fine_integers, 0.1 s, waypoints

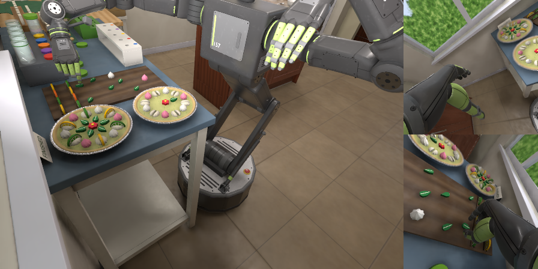R 563 -319 907, 0 2 -100, 31 95 1, 14, tips 15 26 124, 15 67 126, 7 44 74, -10 40 66, -21 39 59. L 297 307 1146, 0 0 -100, -100 0 0, 96, tips 15 12 123, 21 -106 124, 4 -106 125, -13 -107 122, -28 -104 102. Base. Camera 809 503 1339, -57 -47 -68, -69 72 8
56321,-31930,90684,-4903,-31000,-236,1407,1502,2630,12448,1502,6716,12572,668,4357,7391,-956,4039,6581,-2144,3940,5936,29682,30678,114561,22212,-22201,-17,9600,1509,1201,12308,2108,-10566,12423,400,-10620,12530,-1252,-10689,12155,-2812,-10437,10222,0,0,0

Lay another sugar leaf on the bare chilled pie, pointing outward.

56415,-31836,88603,-4684,-31038,-249,498,1502,3230,12448,1502,6116,12572,664,4351,7394,-958,4038,6587,-2128,3941,5946,29687,30724,114567,22215,-22204,-11,9600,1509,1200,12308,2108,-10564,12424,400,-10618,12530,-1252,-10691,12153,-2812,-10437,10222,-25,-1,-1
